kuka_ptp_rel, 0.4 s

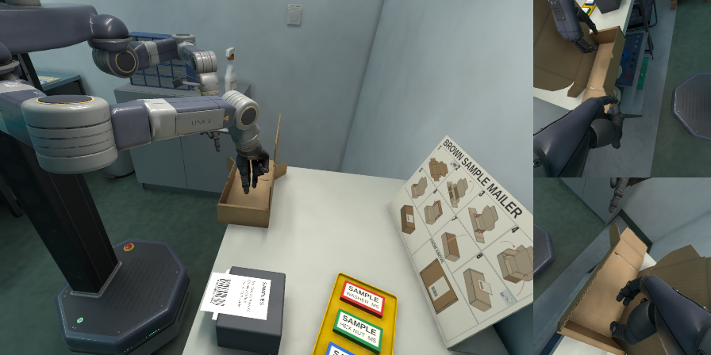R joints 23 93 -98 72 102 -63 -40, 553 -66 889, 10 -31 -94, 12 95 -30, 36, tips 15 21 124, 24 72 126, 6 73 125, -10 40 66, -21 39 59. L joints 61 92 -89 116 89 -76 10, 373 194 909, -27 27 -92, -65 66 38, 0, tips 31 -83 87, 25 -126 113, 5 -31 101, -10 -38 59, -21 -38 54. Torso joints 516. Base. Camera 625 -649 1319, -3 83 -56, 99 8 6

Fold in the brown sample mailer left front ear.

R: PTP_REL {A1 0.02, A2 -2.04, A3 -0.68, A4 -0.47, A5 -1.06, A6 1.36, A7 -0.84}
R: GRIP(36.5)
L: PTP_REL {A1 -0.05, A2 -0.87, A3 -1.36, A4 0.01, A5 -1.39, A6 0.82, A7 0.07}
L: SET_index({index_x 1.5, index_y -12.3, index_z -12.2})
L: SET_middle({middle_x 0.0, middle_y 1.8, middle_z -10.3})
SET_torso({t1 8.0})
